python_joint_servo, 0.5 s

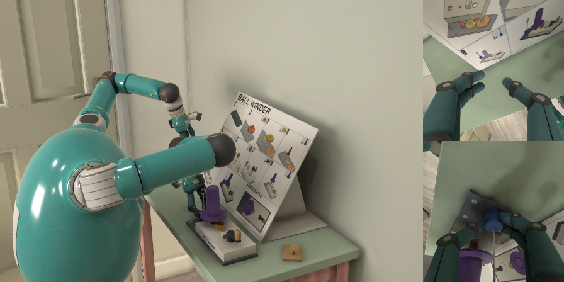R joints 107 20 -89 105 -95 91 -118, 359 27 934, 24 -25 -94, 71 70 -1, 22, tips 0 -21 145, 12 17 146, -12 17 146. L joints 98 95 -73 132 -87 81 -54, 393 299 1067, 31 5 -95, -38 -91 -17, 31, tips 0 25 146, 12 -23 147, -12 -23 147. Torso joints 480. Base. Camera -34 -1433 1722, 27 90 -33, 96 -29 -3
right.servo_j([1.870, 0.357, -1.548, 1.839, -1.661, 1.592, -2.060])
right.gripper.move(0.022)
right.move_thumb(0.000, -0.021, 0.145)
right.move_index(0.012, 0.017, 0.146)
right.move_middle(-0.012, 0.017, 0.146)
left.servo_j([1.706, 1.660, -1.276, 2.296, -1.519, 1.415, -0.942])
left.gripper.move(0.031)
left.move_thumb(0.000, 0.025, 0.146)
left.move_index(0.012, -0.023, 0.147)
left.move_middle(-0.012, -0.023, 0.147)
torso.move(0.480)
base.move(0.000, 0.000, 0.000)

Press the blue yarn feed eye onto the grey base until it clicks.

right.servo_j([1.894, 0.372, -1.520, 1.840, -1.628, 1.613, -2.076])
right.gripper.move(0.007)
right.move_thumb(0.000, 0.009, 0.130)
right.move_index(0.012, -0.006, 0.136)
right.move_middle(-0.012, -0.006, 0.136)
left.servo_j([1.704, 1.658, -1.278, 2.292, -1.521, 1.414, -0.945])
left.gripper.move(0.030)
left.move_thumb(0.000, 0.024, 0.146)
left.move_index(0.012, -0.024, 0.147)
left.move_middle(-0.012, -0.024, 0.146)
